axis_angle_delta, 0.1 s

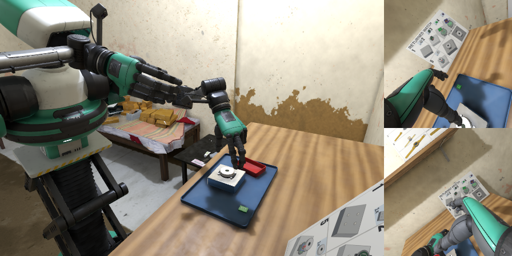R 450 116 399, 43 83 -35, 88 -48 -6, 96, tips 15 -12 123, 21 106 124, 4 106 125, -13 107 122, -28 104 102. L 520 268 147, 7 -1 -100, -90 44 -7, 96, tips 15 12 123, 23 -106 124, 6 -106 125, -9 -40 66, -21 -39 59. Base. Camera 851 -250 502, -62 68 -39, 75 66 -3

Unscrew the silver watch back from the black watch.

right position: 0.0 0.0 0.0
left position: -1.3 2.3 -2.0; rotation: 0.08 0.31 -0.95 6.0; thumb: 0.0 0.0 0.0; index: 0.0 0.0 0.0; ring: 0.0 0.0 0.0; little: 0.0 0.0 0.0
base: 0.0 0.0 0.0
